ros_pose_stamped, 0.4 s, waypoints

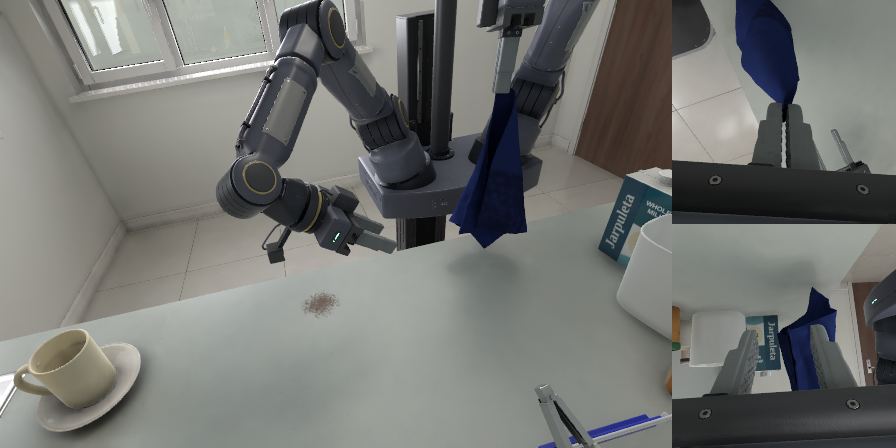R 469 -335 158, -8 78 -62, -99 -10 0, 41. L 408 -118 342, 15 -13 -98, 91 -36 19, 3. Camera 903 -454 497, -82 10 -56, 20 97 -12
right_pose: {position: {x: 0.4688, y: -0.3345, z: 0.1578}, orientation: {x: -0.667, y: 0.603, z: 0.324, w: 0.295}}
right_gripper: {position: 0.0412}
left_pose: {position: {x: 0.4078, y: -0.1182, z: 0.3421}, orientation: {x: 0.824, y: 0.558, z: 0.024, w: 0.098}}
left_gripper: {position: 0.0033}

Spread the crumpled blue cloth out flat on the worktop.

left_pose: {position: {x: 0.4080, y: -0.1185, z: 0.3423}, orientation: {x: 0.824, y: 0.558, z: 0.024, w: 0.098}}
left_gripper: {position: 0.0045}
